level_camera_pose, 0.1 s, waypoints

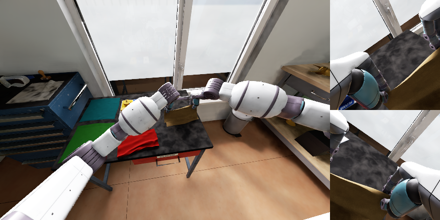R 203 535 567, 0 100 0, -15 1 99, 0, tips 22 53 150, 30 72 153, 6 66 152. L 21 538 537, 0 100 -1, 14 -1 -99, 0, tips 16 -49 151, 26 -63 155, 7 -68 151. Base. Head -10 45. Camera 1426, 0 71 71, 100 0 0
R551634392500600500485501599000t500500500i500500500m500500500 L505634384500600499514499401000t500500500i500500500m500500500 B500500500 E500500

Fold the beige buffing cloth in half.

R551635395500600500485500599001t502517493i499488496m500495498 L506636387500600500514500401000t508480493i502519492m500502499 E501500
